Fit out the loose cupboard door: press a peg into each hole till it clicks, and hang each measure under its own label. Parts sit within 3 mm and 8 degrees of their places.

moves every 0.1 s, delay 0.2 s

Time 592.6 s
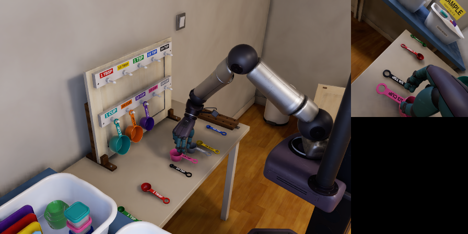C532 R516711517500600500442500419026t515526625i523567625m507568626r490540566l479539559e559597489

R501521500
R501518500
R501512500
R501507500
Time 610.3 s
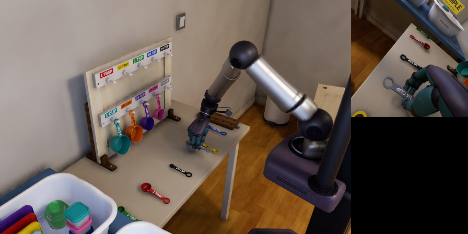C532 R532716531499600499438499422011t515534624i524560625m506560625r490540561l479540556e564597503

R501480510486520510500
R501484511486520510500r499501498l500501498
R501486512486520510500
R500487514486520510500
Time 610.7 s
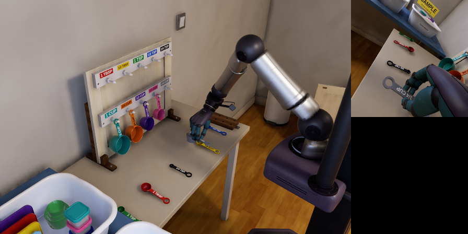C532 R532708533489599488426484435011t515534624i524560625m506560625r491541558l479541553e569594507

R500488514486520510500r500501499l500501499
R500489515486521511500
R500490516486521511500
R499490517486521511500
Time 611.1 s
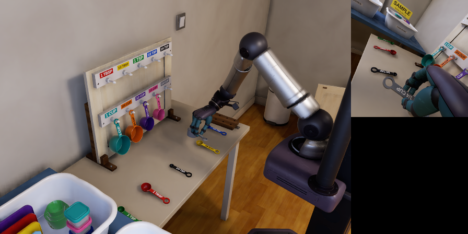C532 R531704537475594477416467456011t515534624i524560625m506560625r490541557l478541552e573594513

R499491518486520511500
R499491518486520511500
R499492518486520510500
R499493518486521510500
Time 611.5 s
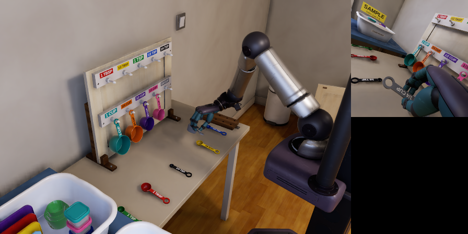C532 R530700542458586470414452482011t515534624i524560625m506560625r490542556l478542551e577595520

R498493519486521510500
R498494520486521511500
R498494520486520511500
R498495519486520511500
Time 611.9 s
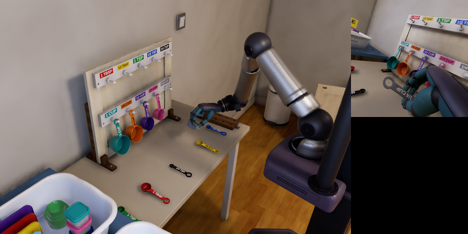C532 R529698548443576469419442509011t515534624i524560625m506560625r490542556l478542551e581597526

R497495519487520511500
R497495519487521510500
R497496519487521510500
R497496519486521511500
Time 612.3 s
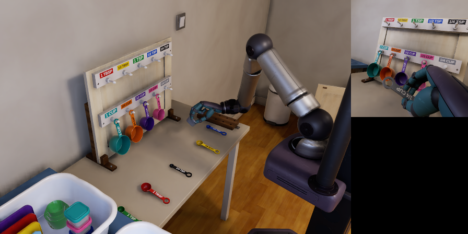C532 R527696554428564473431437535011t515534624i524560625m506560625r490542556l478542551e584600531

R496496520486520511500
R495496519486520511500
R495496519487520511500
R495497518487521511500
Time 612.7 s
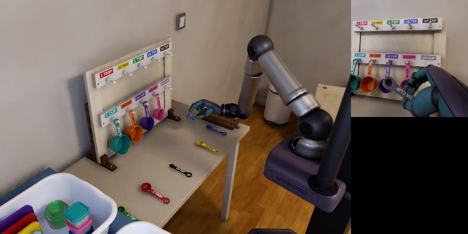C532 R525694561416551482448437558011t515534624i524560625m506560625r490542556l478542551e586603534

R495497518487521511500e499508505
R495498518486521510500
R494497517486520510500
R493497517486520511500
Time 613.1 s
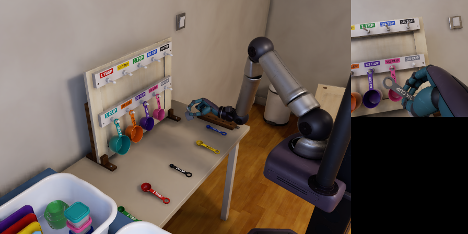C532 R523693567408539494471442576011t515534624i524560625m506560625r490542556l478542551e587605537

R493498516486520511500
R492498516486521511500
R492498515486521511500t501519493i498491497r500501499
R491498515486520511500
